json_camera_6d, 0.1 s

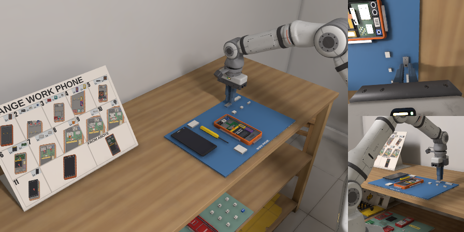R 231 -71 1379, 0 82 57, -72 -40 57, 11. Camera 775, 0 -82 -58
{"arm": {"position": [0.231, -0.071, 1.379], "rotation": [-0.693, 0.416, -0.589, -0.721, -0.397, 0.569], "gripper": 0.011}}

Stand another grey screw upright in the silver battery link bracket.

{"arm": {"position": [0.231, -0.068, 1.381], "rotation": [-0.693, 0.416, -0.589, -0.721, -0.397, 0.569], "gripper": 0.011}}
